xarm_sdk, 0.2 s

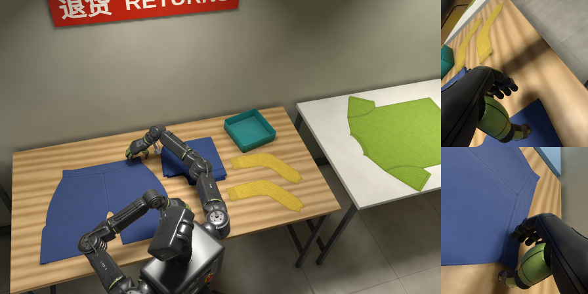R 659 -314 43, 10 -5 -99, 54 84 1, 60, tips 15 10 125, 21 84 126, 4 85 125, -12 86 122, -28 87 109. L 248 -195 76, 1 0 -100, 49 87 0, 60, tips 15 -9 124, 21 -84 125, 4 -85 125, -12 -85 121, -28 -87 109. Base. Camera -403 424 1673, 38 -52 -77, -74 -66 8
right.set_servo_cartesian([658.7, -313.6, 43.4, 179.6, 6.5, 147.5])
right.set_gripper_position(529)
right.move_thumb(15.3, 9.6, 124.7)
right.move_index(20.7, 84.1, 125.5)
right.move_middle(4.2, 84.7, 125.3)
right.move_ring(-12.1, 85.5, 121.5)
right.move_little(-27.5, 86.8, 109.0)
left.set_servo_cartesian([248.1, -195.0, 75.6, 179.8, 0.3, 150.9])
left.set_gripper_position(531)
left.move_thumb(15.0, -9.4, 124.4)
left.move_index(21.4, -84.2, 125.4)
left.move_middle(4.3, -84.6, 125.2)
left.move_ring(-12.0, -85.0, 121.5)
left.move_little(-27.6, -86.7, 109.3)
base.move(0.0, 0.0, 0.0)

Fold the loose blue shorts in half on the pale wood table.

right.set_servo_cartesian([659.3, -313.4, 40.0, 179.6, 6.5, 147.5])
right.set_gripper_position(528)
right.move_thumb(15.4, 9.3, 124.7)
right.move_index(20.7, 84.0, 125.5)
right.move_middle(4.2, 85.0, 125.2)
right.move_ring(-12.1, 85.3, 121.5)
left.set_servo_cartesian([243.6, -202.4, 53.3, 180.1, 0.1, 149.8])
left.set_gripper_position(533)
left.move_thumb(15.2, -9.0, 124.4)
left.move_index(21.5, -84.5, 125.4)
left.move_middle(4.2, -84.0, 125.2)
left.move_ring(-12.1, -85.4, 121.4)
left.move_little(-27.6, -87.6, 109.3)
